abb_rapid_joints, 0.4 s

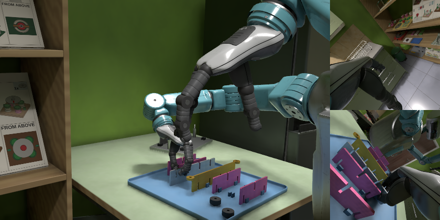R joints -30 78 42 89 131 -99 -120, 350 -464 42, 13 28 -95, -34 91 22, 14, tips 15 32 124, 21 61 125, 4 61 125. L joints 115 8 -60 94 61 -115 72, 542 6 294, 0 0 -100, -100 0 0, 96, tips 15 12 123, 21 -106 124, 4 -106 125. Torso joints 148. Base. Camera 809 391 400, -42 -89 -18, -91 42 3
T_ROB_R: MoveAbsJ [-29.9,78.1,41.8,89.2,131.2,-99.1,-120.1], vmax, fine, tool0;
T_ROB_R: g_MoveTo 13.7;
T_ROB_R: Set_thumb [15.4,32.3,124.2];
T_ROB_R: Set_index [21.5,60.8,125.5];
T_ROB_R: Set_middle [4.1,61.1,124.9];
T_ROB_L: MoveAbsJ [115.5,8.0,-59.7,94.2,61.2,-115.2,72.0], vmax, fine, tool0;
T_ROB_L: g_MoveTo 96.0;
T_ROB_L: Set_thumb [15.2,12.0,123.1];
T_ROB_L: Set_index [21.2,-105.7,124.2];
T_ROB_L: Set_middle [4.1,-106.2,125.3];
Set_torso [147.6];
Set_base [0.0,0.0,0.0];

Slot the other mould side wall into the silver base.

T_ROB_R: g_MoveTo 2.9;
T_ROB_R: Set_thumb [15.4,37.3,124.2];
T_ROB_R: Set_index [21.5,53.4,125.6];
T_ROB_R: Set_middle [4.1,57.0,124.9];
